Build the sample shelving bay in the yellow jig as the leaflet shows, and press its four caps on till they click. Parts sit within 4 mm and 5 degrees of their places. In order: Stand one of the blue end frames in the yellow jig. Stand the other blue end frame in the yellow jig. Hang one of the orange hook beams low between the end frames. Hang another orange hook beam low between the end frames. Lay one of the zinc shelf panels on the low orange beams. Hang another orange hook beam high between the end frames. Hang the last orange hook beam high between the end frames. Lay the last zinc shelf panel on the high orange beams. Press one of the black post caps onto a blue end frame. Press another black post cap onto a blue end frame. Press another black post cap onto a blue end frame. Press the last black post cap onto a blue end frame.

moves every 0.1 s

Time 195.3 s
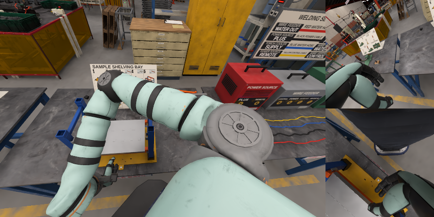C548 R463627291505538593504592462024t512521605i518558605m503558605e475552320 L361569222508599509573500431034t513484604i518438605m503437605e398579159 E451545

R502481500t500494500i500506500m500506500
R501470500
R501461500
R501457500
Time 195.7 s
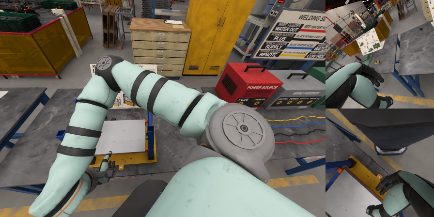C548 R463613291504538592503592462036t512515605i518563605m503563605e475543322 L361569222508599509573500431034t513484604i518438605m503437605e398579159 E451545

R501456500
R501458501
R501462501501500500500
R501472500
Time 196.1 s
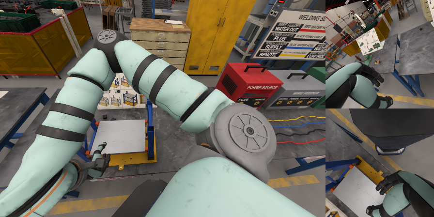C548 R463597292504538592503592462036t512515605i518563605m503563605e478530323 L361569222508599509573500431034t513484604i518438605m503437605e398579159 E451545

R502482500
R502490500
hold
hold
hold
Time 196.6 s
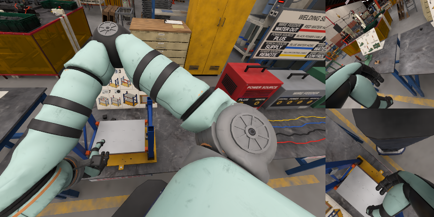C548 R463592291504537593504593462036t512515605i518563605m503563605e479526323 L361569222508599509573500431034t513484604i518438605m503437605e398579159 E451545

R501501500 L502500500e501495492
R501507500e498507501 L501507500e503484475
R501515500499500500500e496515502 L501515500e505480466
R501521501e494521502 L501521500500500500500e506483470
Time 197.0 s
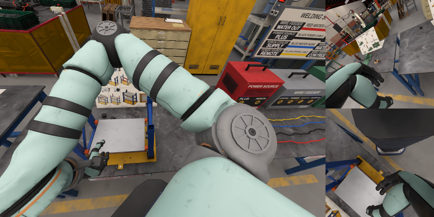C548 R464593290504538592504592462036t512515605i518563605m503563605e479526322 L361569221508599508573500432034t513484604i518438605m503437605e401570149 E451545

R500524501e492523502 L501524501e506488477
R501524501e491524501 L501524501e505494483
R502522500e492524502 L501521501e504500489
R502517500e493520502 L501516500e502503494
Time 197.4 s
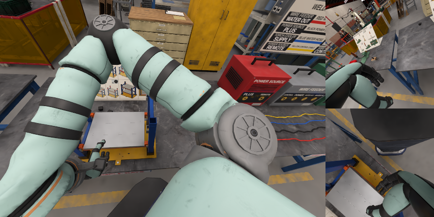C549 R468594287505538592504592462036t512515605i518563605m503563605e480526320 L365570218508599508573500431034t513484604i518438605m503437605e407556137 E451545

R502516500e493519502 L502515499500500499500e501507496
R502517500e492521502 L503516499e501510497
R501518500e491521502 L502517500e501512497
R501516500e491520502 L502516500500500501500e501514498
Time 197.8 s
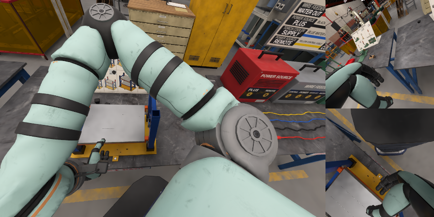C551 R472591284505538592503592462036t512515605i518563605m503563605e481524317 L369567214509599508572499431034t513484604i518438605m503437605e411550132 E451545

R502509499e493515501 L503509500e500512499
R502502499501500500500e496506499 L503500499e500503499
R502498500e499499498 L503496499501500500500e500496499
hold
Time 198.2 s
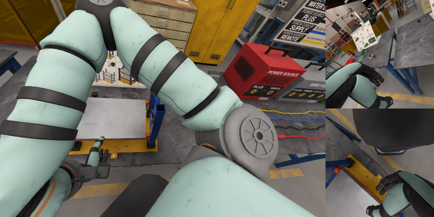C552 R475587281505537593503593462036t512515605i518563605m503563605e483521315 L372563212508599509572500431034t513484604i518438605m503437605e415546129 E451545

hold
hold
R501496510
R503491521
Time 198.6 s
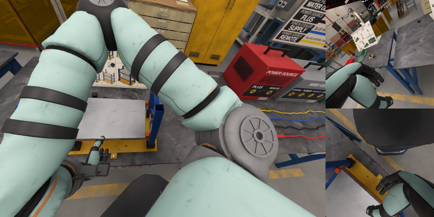C552 R475587283505537593503593462036t512515605i518563605m503563605e484521317 L372564213508599509572500431034t513484604i518438605m503437605e414546129 E451545

R505486533
R507482542
R508481547
R509480548
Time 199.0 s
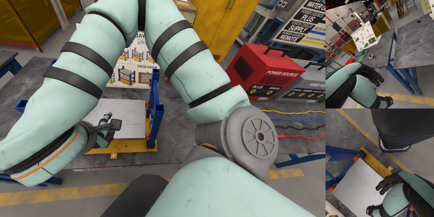C552 R477580300505538592503592462036t512515605i518563605m503563605e500513329 L372564212508599509572501431034t513484604i518438605m503437605e414546129 E451545

R509480548
R510481548
R511481548
R512481549
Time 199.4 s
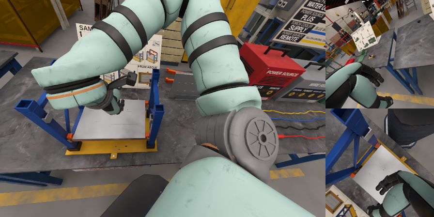C552 R481572322505538592503592462036t512515605i518563605m503563605e523507338 L372564212508599509572501431034t513484604i518438605m503437605e414546129 E451545

R512482549
R513482548
R514483548
R515484549
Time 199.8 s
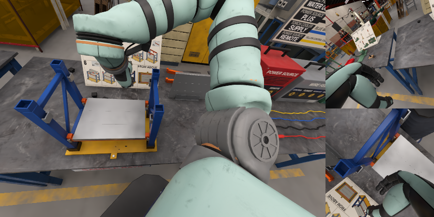C552 R487565343505538592503592462036t512515605i518563605m503563605e544507341 L372564212508599509572501431034t513484604i518438605m503437605e414546129 E451545

R517484549
R518484548
R519485548500499499500
R520487547500496497500
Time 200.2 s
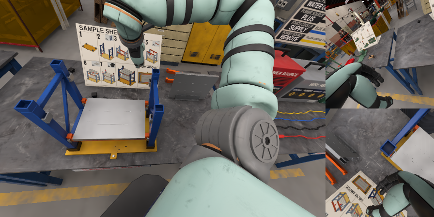C552 R494558364505539592504592461036t512515605i518563605m503563605e560510340 L372564212508599509572500431034t513484604i518438605m503437605e414546129 E451545

R521488546500492494500
R521489544499488491500
R521491540498486490500e513502496
R520492535499485489500
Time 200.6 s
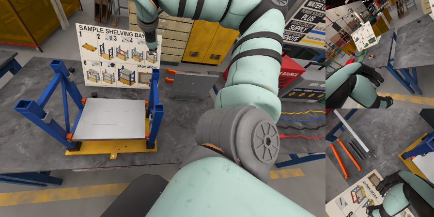C552 R503554383495542591521589460036t512515605i518563605m503563605e568512338 L372564212508599509572500431034t513484604i518438605m503437605e414546129 E451545

R520493531499485489500
R519495529498485489500
R518496527498486489500
R517497525498486489500
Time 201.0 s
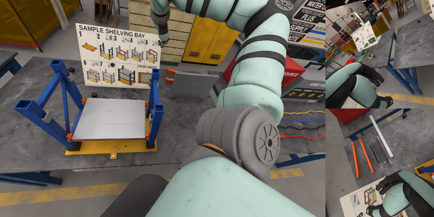C552 R511553396482547586544582464036t512515605i518563605m503563605e572514337 L372564212508599509572500431034t513484604i518438605m503437605e414546129 E451545

R516498523498485489500
R516498521498485489500
R517499520498486490500
R517499519498486490500
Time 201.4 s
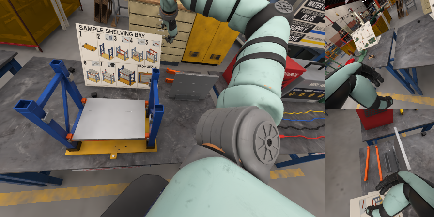C552 R517553405472554580562573472036t512515605i518563605m503563605e573515337 L372564212508599509572500431034t513484604i518438605m503437605e414546129 E451545

R516500517498486489500
R514501515499487490500
R509500509500492494500
R503499502500497498500
